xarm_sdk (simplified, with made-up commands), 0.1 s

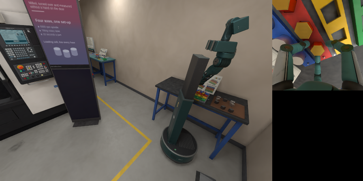R 55 434 51, 1 0 -100, -100 2 -1, 52, tips 0 -35 152, 30 17 152, -29 17 152. Base. Camera -509 -1096 775, -17 85 -50, 97 22 4
arm.set_servo_cartesian([55.1, 434.3, 51.0, -179.7, -0.2, -91.0])
arm.set_gripper_position(300)
arm.move_thumb(0.0, -34.6, 152.1)
arm.move_index(29.9, 17.3, 152.0)
arm.move_middle(-29.5, 17.0, 152.2)
base.move(0.0, 0.0, 0.0)

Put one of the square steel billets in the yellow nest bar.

arm.set_servo_cartesian([55.1, 434.4, 53.8, -179.7, -0.2, -91.0])
arm.set_gripper_position(307)
arm.move_thumb(0.0, -34.8, 152.0)
arm.move_index(30.1, 17.7, 152.0)
arm.move_middle(-30.4, 18.0, 152.2)
base.move(0.2, 0.0, 0.0)
